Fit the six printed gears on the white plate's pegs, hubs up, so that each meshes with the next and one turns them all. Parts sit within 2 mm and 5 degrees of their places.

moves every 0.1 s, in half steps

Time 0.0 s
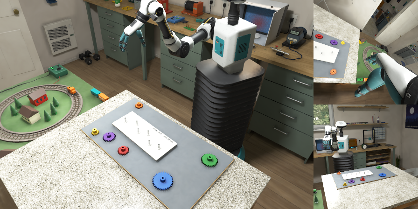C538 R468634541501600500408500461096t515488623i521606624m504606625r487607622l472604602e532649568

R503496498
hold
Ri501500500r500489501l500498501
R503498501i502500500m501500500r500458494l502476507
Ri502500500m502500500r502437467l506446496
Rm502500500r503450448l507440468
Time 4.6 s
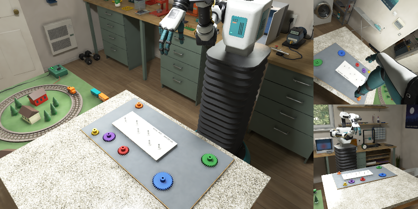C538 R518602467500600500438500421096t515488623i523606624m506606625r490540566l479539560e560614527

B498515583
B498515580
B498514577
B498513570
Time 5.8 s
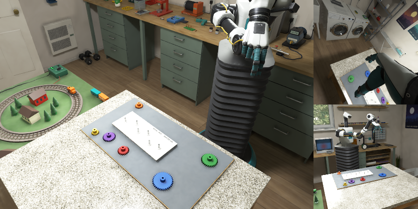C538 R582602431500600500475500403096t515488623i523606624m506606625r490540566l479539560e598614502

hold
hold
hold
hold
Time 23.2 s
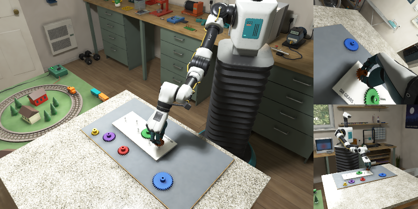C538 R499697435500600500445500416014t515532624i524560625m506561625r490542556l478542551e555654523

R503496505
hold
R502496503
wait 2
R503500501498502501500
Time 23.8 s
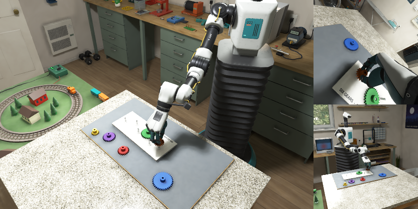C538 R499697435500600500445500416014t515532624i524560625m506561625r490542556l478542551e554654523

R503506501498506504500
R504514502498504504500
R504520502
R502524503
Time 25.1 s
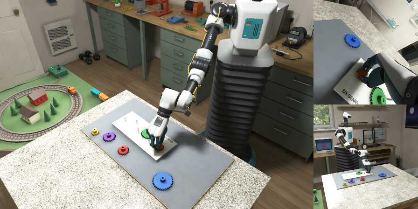C538 R499705435498600499443498418016t515530624i524560625m506561625r490542556l478542551e556655524

Rt500496500i500504500m500504500
Rt500492500i500511500m500510500r500499502l500499501
Rt500493500r500497503l500500503
Rt500497500i500506500m500505500r500499506l500499503
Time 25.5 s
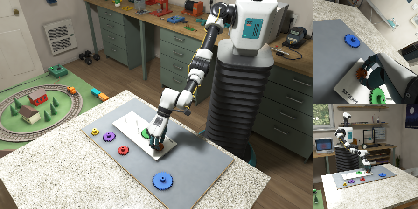C538 R499705435498600499443498418029t515524624i524568625m506569626r490541557l478541552e556656524

R503496501r500499504l501498506
R503484501r500500503
R503460501r500500502l500500503
R504444502r500500502l500500502
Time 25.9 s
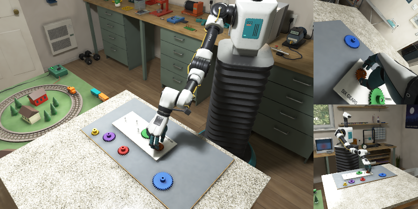C538 R499702435498600499443498418033t515523624i524571625m506571625r490540563l478540558e556655524

R504444502r500500502
R504462502r500500502
R503478501r500500502
hold
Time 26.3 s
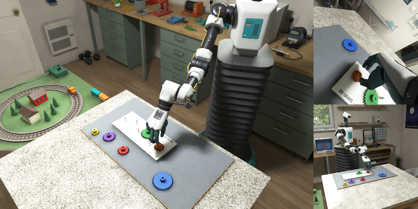C538 R499695435498600499443498418033t515523624i524571625m506571625r490540565l478539559e555655524

hold
hold
hold
B505498500
B513495500
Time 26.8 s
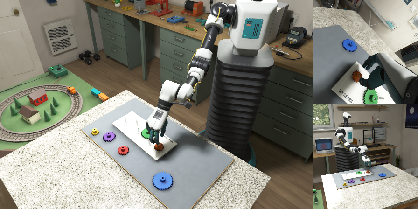C538 R499695435498600499443498418033t515523624i524571625m506571625r490540566l478539559e555655523

B522492499
B530489499
B537487499
R500502496 B541485499
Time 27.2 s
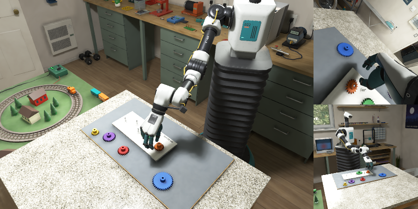C538 R491694425498600498443497418033t515523624i524571625m506571625r490540566l478539559e548654513

B543485499
B543485499
B540486499
B535487499
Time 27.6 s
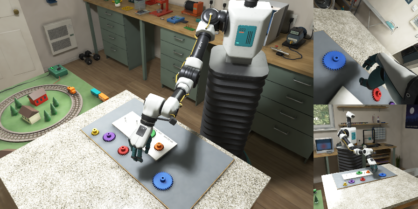C538 R480695410498600499443498418033t515523624i524571625m506571625r490540566l478539559e537655499

B528490499
B520493499
B510496500
hold
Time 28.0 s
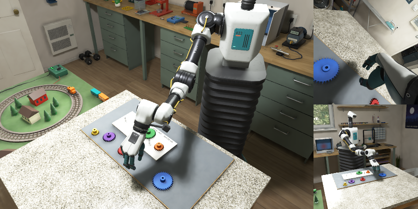C538 R474695402498600499443498418033t515523624i524571625m506571625r490540566l478539559e532656492

hold
hold
hold
hold
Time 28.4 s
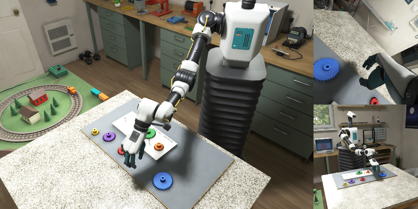C538 R475694403498600499443498418033t515523624i524571625m506571625r490540566l478539559e532655491

R518500491
R538498486500498500500
R565500477502496499500
R580502470502496499500
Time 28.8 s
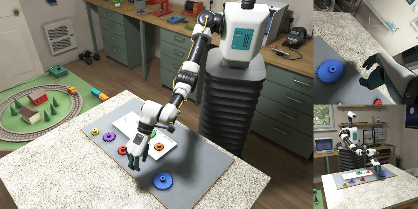C538 R481695400498600499444498417033t515523624i524571625m506571625r490540566l478539559e535656490

R592506466501496497500
R587510466
R574530472502496499500
R559548478
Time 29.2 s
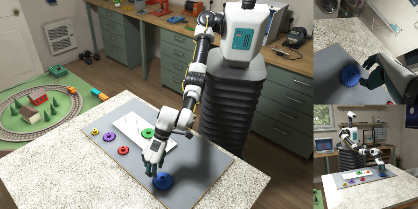C538 R497698394500600500446499416033t515523624i524571625m506571625r490540566l478539559e545656486

R533540489502498499500
hold
R503496501
hold
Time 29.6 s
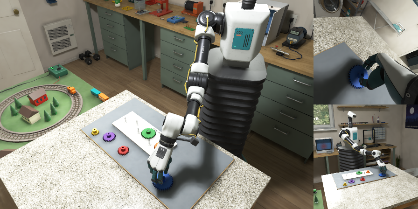C538 R501704392500600500446500416033t515523624i524571625m506571625r490540566l478539559e547655486

hold
R505510504t500505500i499495500m500495500
R506522506498500501500
R507526508i500495500m500495500
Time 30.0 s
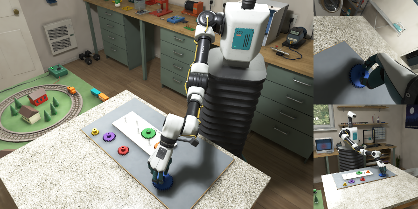C538 R501706392500600500446500416026t515526624i524568625m506568626r490540566l478539559e547656486

R505514504t500504500i500495500m500495500
R502506503i500495500m500495500
R501500502t500504500i500495500m500495500
Rt500504500i500495500m500500499
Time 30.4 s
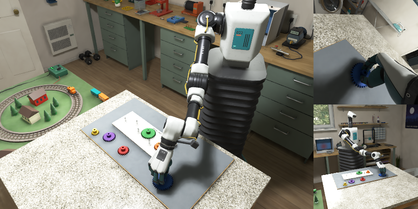C538 R502709393500600500446500416018t515530624i524562626m506563626r490540566l478539559e547657487

Rt500502499i500499499m500498499
Rt500507497i499497498m500496498r500501498l501500499
Rt500507498r500500497l501500497
Rt500508498i499496499m500496499r500500497
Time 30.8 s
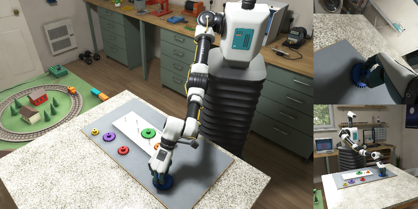C538 R502709393500600500446500416016t515531624i524561625m506562625r490540564l479540557e547657487

R503482501t501509498m500496499r500500497l501500497
R503456501r500500497
R501436509500502500500i499495499m500495498r500500497l500500498
R496434524500504500500r500500497l500500498
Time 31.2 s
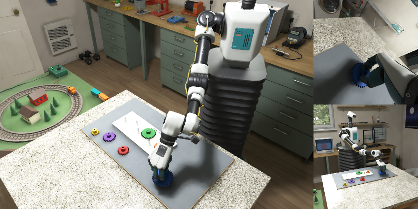C538 R501703393500600500446500416015t515531624i524561625m506562625r490540560l479540555e547657487

R487446548500510500500
R477460570500514500500t501510497m500494498r500501498l500501498
R469478591502518499500t501512497i499494498
R463488602502520499500t501513496m499493497r500501498l500501498
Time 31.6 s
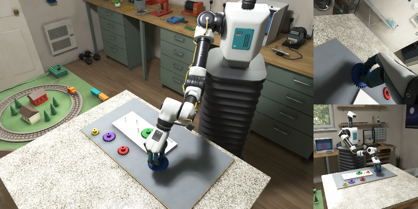C538 R496695407500600500438500422015t515531624i523561625m507562625r490541558l479541552e546666495

R463492606500522500500r499501499
R463492609500524500500r499501499l500501499
R463494609502524499500r500501499
R461494610502524499500
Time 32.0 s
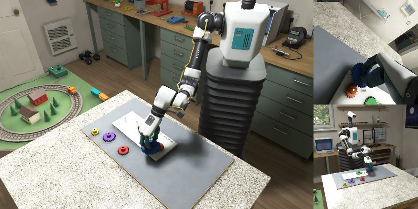C538 R489694428500600499426500432015t515532624i523561625m505561625r490542556l478542551e541676510

R460498608502522499500i499493498r500502499
R461498610503522501500
R461500610503522501500
R463500606500522500500
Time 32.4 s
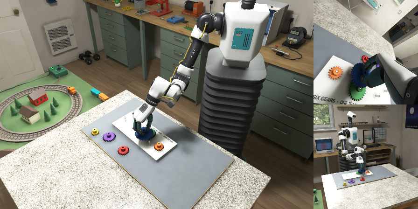C538 R481695450500600500417500444014t515532624i524561625m505561625r490543556l478542551e531680528

R465500601500522500500t501510497i499495498m500495498
R468500594500520500500t500508498
R472500585502518499500
R475500575502516499500i499496499m501496499
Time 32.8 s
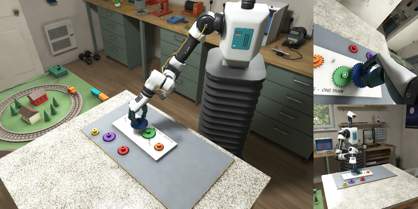C538 R474695467500600500410500456015t515531624i523561625m506561625r490543556l478542551e519677549

R479502562502514499500
R486504546500510500500
R491506528500506500500
hold
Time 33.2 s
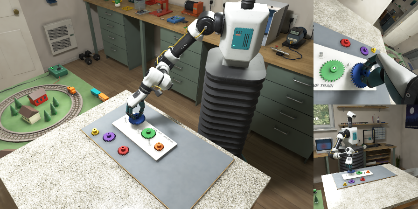C538 R471697476500600500408500461015t515531624i523561625m507562626r490543556l478542551e511670562

R501498502
hold
Rt501510497i500495498m499494497
hold
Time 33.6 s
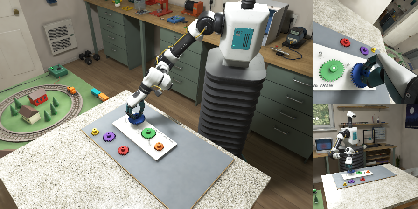C538 R471697476500600500408500461015t515531624i523561625m506562626r490543556l478542551e510670562

hold
R502498499t502511497m500495498
R501498497
hold
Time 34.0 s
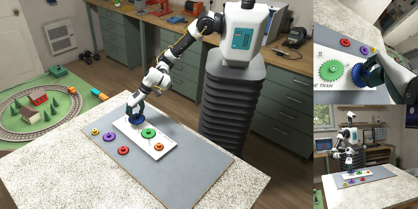C538 R471697476500600500408500461015t516531624i524561625m506561625r490543556l478542551e510670562

hold
hold
R503502498504502502500
R505508497505504504500
R505516497
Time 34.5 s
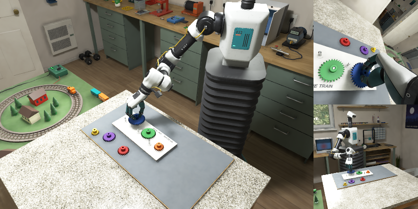C538 R471698476499600501407500463015t516531624i524561625m506561625r490543556l478542551e513672560

R503520498
R503524501
R503526501
R503522501
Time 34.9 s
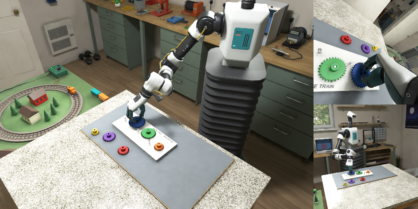C538 R471703476499600502407499463015t516531624i524561625m506561625r490543556l478542551e516675559

R502516499
R502506499
hold
hold
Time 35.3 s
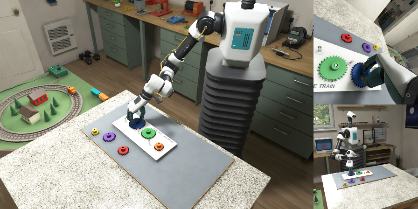C538 R471705476498600502407499463015t516531624i524561625m506561625r490543556l478542551e518676559

Rt500505498i499497499m500497499
R502496499t499500500i500499500m500499500
Rt500498500i500502500m500502500
Rt500496500i500504500m500504500
Rt500493500i500508500m500509500r500499502l500499501
Ri500508500m500508500r500496503l501497503
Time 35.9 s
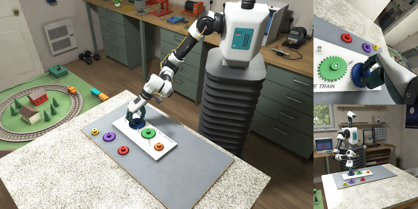C538 R471705476499600502407499463028t515525624i524567625m506568625r490542557l478541552e517676559

Rm500505500r500499505l501498505
Rr500499503l500499503
R502484499r500501505l500500502
R502462499l500500502
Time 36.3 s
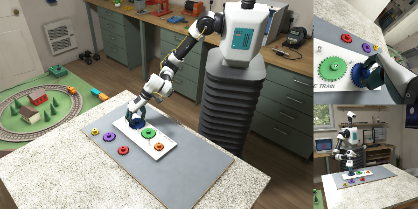C538 R471704476499600502407499463033t515523624i524571625m506571625r490541561l478539555e517676559

R491450493
R474458483500502500500r500500502l500500502
R449472470500506500500
R427482456499508498500l501500502
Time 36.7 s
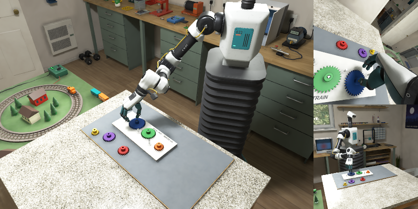C538 R464696472499600502406499465033t515523624i524571625m506571625r490541565l478539558e512672555

R413490449499508498500r500499501
R411494449500508500500
R415500451498506501500
R418502453498506501500
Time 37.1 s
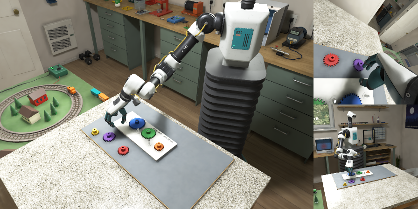C538 R447696462500600501405501470033t515523624i524571625m506571625r490540566l479539559e510669538

R431516462498506501500
R447540471498506501500
R469546484
R489530493
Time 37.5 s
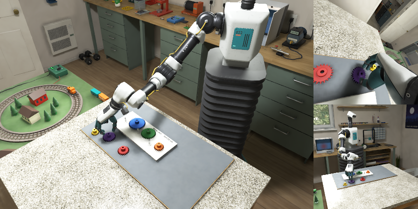C538 R437703456501600501404501473033t515523624i524571625m506571625r490540566l479539559e510666526

hold
hold
hold
hold
hold
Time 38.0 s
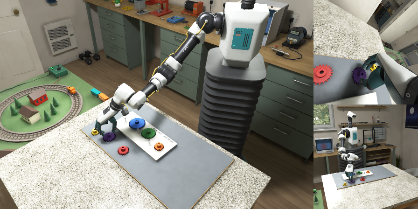C538 R437704456500600501404500473033t515523624i524571625m506571625r490540566l479539559e511666526

R503510501498500501500t500504500i499496500m500495500
R504522502
R504524502t500504500m500495500
R504514502t500503500i500497500m500495500
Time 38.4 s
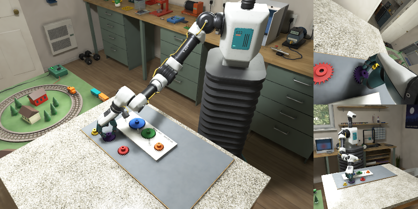C538 R437708456500600500404500473025t515527624i523567625m506566625r490540566l479539559e512667526

R503504501t500503500i500497500m500495500
Rt500503500i500497500m500495500
Rt500503500i500497500m500495500
Rt500499501i500497501m500499500
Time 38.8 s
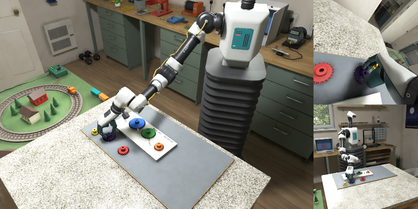C538 R437709456500600500404500473019t516529624i523564625m506561626r490540566l479539559e512667526

Rt499499500i500497500m500500499
Ri500496500
Ri500495500
R502496503
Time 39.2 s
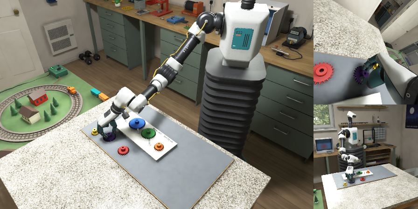C538 R437709456500600500404500473018t515527624i524559626m506561625r490540566l479539559e512667526

Rt500503500i500499500
Rt501508499i500499499m500498500r500500499
R504494502t501509498i500498499m500498499r500500497l500500497
Rt501507498
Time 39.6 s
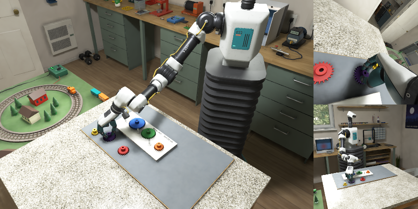C538 R437709457500600500404500473016t515530624i524560626m506561625r490540565l479539559e512667526

Rt501508498i499494498m500496498r500500497
R503496501t501510498i498493498m500494499r500500497l501501498
Rl501501498
R503482501i499494498r500500497l501501498
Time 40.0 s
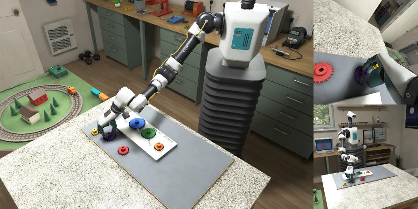C538 R437709457500600500404500473015t515530625i523559626m506560625r490540561l479540555e512667526

R503456501t501511497m500496498l500500498
R512436497r500501497l500500498
R531434493
R559446486500502500500l500501498
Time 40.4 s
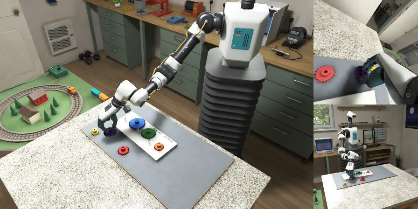C538 R440698456500600500404500473015t515530624i524559625m507560625r491541558l479540553e511666527

R583460476m499495498r499501498
R601474470500502500500t501512497i498493498m499494498
R604486468500502500500t501514496m500493497r499501499l500501499
R605494469i498492497r500502499
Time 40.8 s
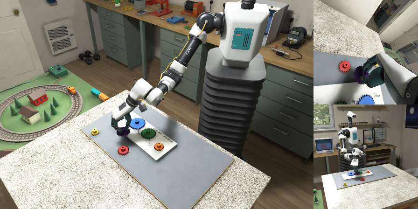C538 R456694451499600499403499474014t515530624i524559626m506560625r490542556l478541551e519672524

R605498469502502499500
R604500470502504499500
R603502469m499494497
R593506472t501510497i499495498m499496498
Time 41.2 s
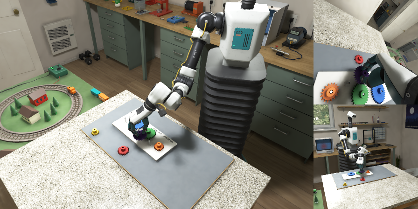C538 R479695444500600500403499476014t515530624i523559625m506560625r490543556l478542551e534677517

R575508478
R550508486500502500500
R525504494
hold
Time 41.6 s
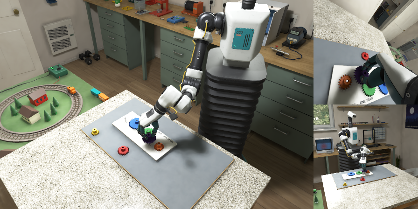C538 R487696441499600500403499477015t515530624i523559625m506560625r490543556l478542551e544679514

hold
hold
R503496501
R504498500500498500500
R506502499503494501500
